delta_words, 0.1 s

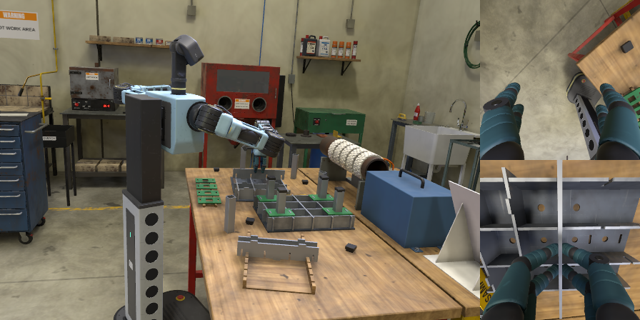R 124 517 1800, 0 100 3, -8 -3 100, 0, tips 19 -7 130, 19 7 131, -19 7 131, -19 -7 131. L -357 387 2138, 0 100 0, 85 0 -52, 112, tips 19 66 131, 19 -66 131, -19 -66 131, -19 66 131. Base. Camera 619, 1 25 97, 100 -6 0

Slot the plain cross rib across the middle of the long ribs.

R left 1 down 13 tipaway 0 open 1t500524485i500463469m500463470r500537470 L right 0 B500500500
